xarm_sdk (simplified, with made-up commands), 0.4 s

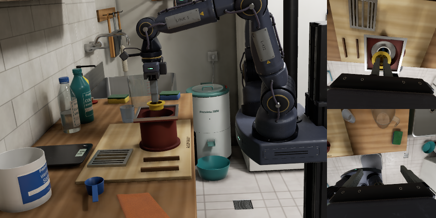R 366 -254 363, 0 0 -100, 0 -100 0, 110. L 467 255 177, 0 1 -100, 0 -100 -1, 9. Base. Camera 339 1461 491, 8 -96 -28, -99 -6 -8
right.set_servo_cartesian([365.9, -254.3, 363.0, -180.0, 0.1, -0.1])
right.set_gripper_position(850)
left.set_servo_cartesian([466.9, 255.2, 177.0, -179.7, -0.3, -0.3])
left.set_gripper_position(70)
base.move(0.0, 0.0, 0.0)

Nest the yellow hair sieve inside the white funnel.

right.set_servo_cartesian([366.0, -254.1, 362.9, -180.0, 0.0, -0.1])
left.set_servo_cartesian([467.7, 246.3, 169.7, -179.9, -0.2, -0.3])
left.set_gripper_position(54)
base.move(0.0, -0.1, 0.0)
